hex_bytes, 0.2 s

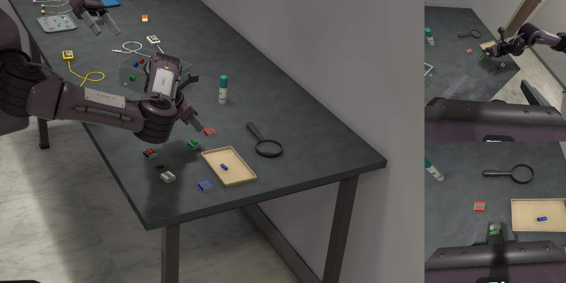R 3 1089 1770, 53 79 30, 49 0 -87, 23. L -270 863 1904, 62 60 -52, -34 -39 -86, 110. Camera 1172, 2 54 84, 100 -4 0

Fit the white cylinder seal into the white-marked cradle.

69F9286C08607D5787D57800800800800800800000
